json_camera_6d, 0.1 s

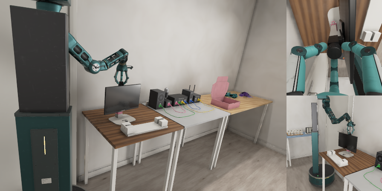R -182 -111 1451, -10 96 27, 10 28 -96, 39, tips 0 -28 152, 24 14 152, -24 14 152. Base. Camera 1408, 11 -96 -27
{"arm": {"position": [-0.182, -0.111, 1.451], "rotation": [0.990, 0.069, 0.121, 0.097, 0.280, -0.955], "gripper": 0.039, "thumb": [0.000, -0.028, 0.152], "index": [0.024, 0.014, 0.152], "middle": [-0.024, 0.014, 0.152]}, "base": [0.000, 0.000, 0.000]}

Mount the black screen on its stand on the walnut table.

{"arm": {"position": [-0.182, -0.110, 1.452], "rotation": [0.835, -0.067, 0.546, 0.541, 0.283, -0.792], "gripper": 0.038, "thumb": [0.000, -0.027, 0.152], "index": [0.024, 0.014, 0.152], "middle": [-0.023, 0.014, 0.152]}, "base": [0.000, 0.000, 0.000]}
